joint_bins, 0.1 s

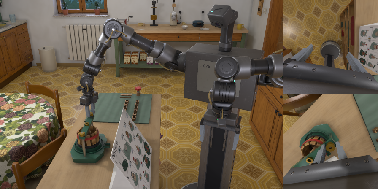R joints -38 136 -36 100 -5 24 -147, 353 -656 181, 0 0 -100, -100 -1 0, 33. L joints 117 12 -105 90 -82 27 166, 538 108 339, 0 1 -100, 0 -100 -1, 110. Torso joints 802. Base. Camera 1411 263 932, -79 -44 -42, -47 88 -2

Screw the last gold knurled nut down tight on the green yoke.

128 128 128 128 128 128 128 40 128 128 128 128 128 128 128 255 128 128 128 128
